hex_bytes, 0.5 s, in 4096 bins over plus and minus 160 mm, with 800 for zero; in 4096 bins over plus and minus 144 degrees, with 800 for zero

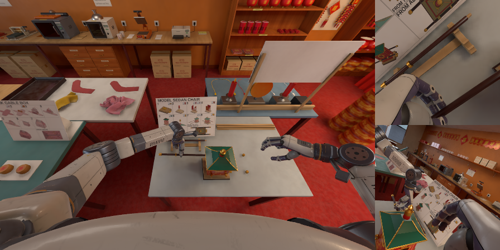R 352 495 243, -47 88 10, -65 -42 64, 44, tips 14 18 124, 24 76 125, 6 76 125, -10 40 66, -22 39 59. L -39 732 352, 1 82 -57, -1 -57 -82, 8, tips 15 -36 124, 24 -59 125, 6 -58 125, -10 -43 56, -22 -42 51. Base. Head 0 51. Camera 1612, 0 78 63, 100 0 0

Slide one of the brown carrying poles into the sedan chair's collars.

8008008008008008008AB80080080080080080080080080080080080080080080082B7FA802800800800FFF8008008008008008008008008008008008008008008007FF804800800800
